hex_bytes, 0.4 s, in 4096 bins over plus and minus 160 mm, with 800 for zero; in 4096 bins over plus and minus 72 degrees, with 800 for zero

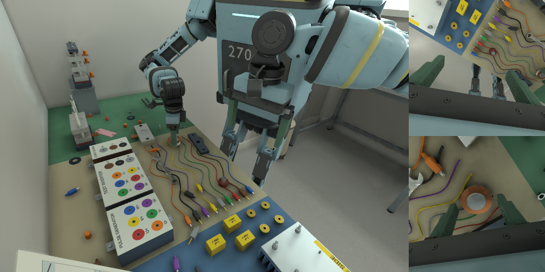R -99 493 710, 0 100 1, -2 -1 100, 70. L 125 261 410, 0 100 0, -78 0 63, 110. Base. Camera 529, 2 56 83, 100 -4 0

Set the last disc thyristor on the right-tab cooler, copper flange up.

7FE7FF8AA8008008005DC800800800800800800000800800800
